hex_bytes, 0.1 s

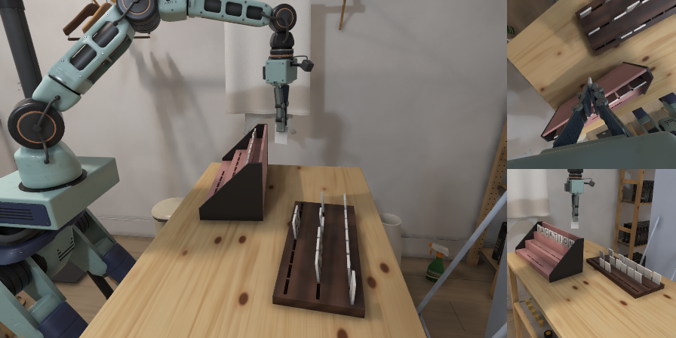R 76 241 910, 1 100 -1, -43 -1 -90, 4. Base. Camera 482, -1 38 92, 100 3 0

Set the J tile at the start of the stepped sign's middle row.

74A74C7DB8097F85D6FFF800800800
